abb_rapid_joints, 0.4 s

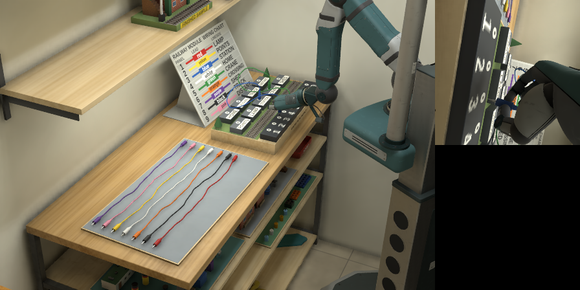R joints -20 42 140 -66 -62, 514 145 921, 74 -29 -61, 41 91 7, 1, tips 18 35 106, 19 56 108, 7 45 62. Torso joints 697. Base. Camera -1200 1541 2102, 71 -47 -52, -55 -84 0
MoveAbsJ [-20.4,42.0,140.2,-66.0,-62.2], vmax, fine, tool0;
g_MoveTo 0.6;
Set_thumb [18.0,34.6,106.4];
Set_index [18.6,55.7,108.0];
Set_middle [6.7,44.8,62.4];
Set_torso [697.2];
Set_base [0.0,0.0,0.0];

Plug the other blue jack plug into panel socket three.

MoveAbsJ [-20.4,44.3,139.4,-67.8,-62.2], vmax, fine, tool0;
g_MoveTo 0.0;
Set_thumb [18.8,41.6,103.2];
Set_index [19.6,48.9,104.6];
Set_middle [6.6,44.8,62.4];
